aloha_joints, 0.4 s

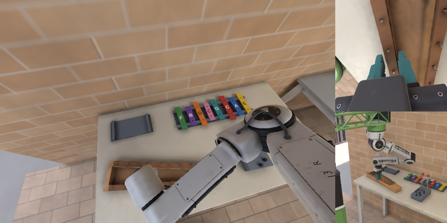R joints 14 63 -129 131 44 -83 34, 510 256 836, 0 0 -100, 99 11 0, 28. Torso joints 517. Base. Camera 509 199 1422, 51 3 -86, 5 -100 0
[0.248, 1.098, -2.257, 2.288, 0.767, -1.446, 0.588, 0.30, 0.517, 0.000, 0.000, 0.000]

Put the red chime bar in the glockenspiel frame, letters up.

[0.249, 1.112, -2.235, 2.319, 0.788, -1.468, 0.596, 0.30, 0.517, 0.000, 0.000, 0.000]
